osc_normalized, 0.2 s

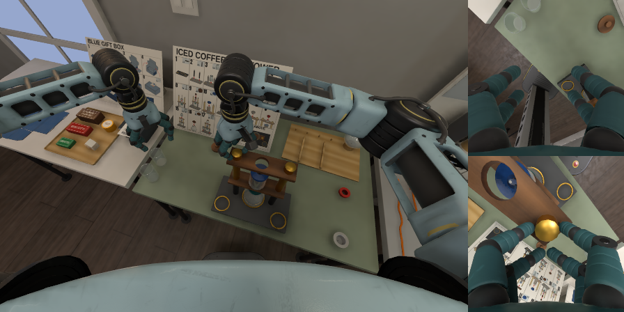R 418 0 1066, 0 0 -100, -46 89 0, 29, tips 18 -22 130, 19 24 132, -19 8 127, -19 -8 126. L 464 240 1052, 0 0 -100, 50 -87 0, 62, tips 19 39 131, 19 -39 131, -19 -39 131, -19 39 131. Base. Head 0 58. Camera 124 2 1498, 53 0 -85, 0 -100 0

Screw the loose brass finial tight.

[-0.039, 0.028, 0.005, -0.005, 0.000, 0.705, 0.31, 0.000, -0.022, 0.006, 0.000, 0.010, -0.005, 0.000, 0.073, 0.025, 0.000, -0.073, 0.025, -0.002, -0.002, 0.001, 0.000, 0.000, 0.000, -0.12, 0.000, 0.000, 0.000, 0.000, 0.000, 0.000, 0.000, 0.000, 0.000, 0.000, 0.000, 0.000, 0.000, 0.000, 0.000, 0.000, 0.000]
